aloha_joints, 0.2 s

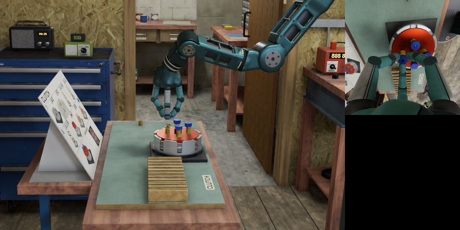R joints -13 31 76 -26 -77 -139, 594 71 150, -1 0 -100, -88 48 0, 17, tips 0 -16 152, 15 9 152, -15 9 152. Torso joints 839. Base. Camera 555 1655 597, 1 -96 -27, -100 -2 2
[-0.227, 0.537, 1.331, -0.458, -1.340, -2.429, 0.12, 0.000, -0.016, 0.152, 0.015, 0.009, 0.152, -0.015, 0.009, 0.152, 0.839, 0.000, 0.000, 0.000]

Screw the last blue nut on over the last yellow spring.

[-0.243, 0.531, 1.324, -0.451, -1.313, -2.437, 0.02, 0.000, -0.004, 0.147, 0.001, 0.000, 0.145, -0.002, 0.001, 0.145, 0.839, 0.000, 0.000, 0.000]
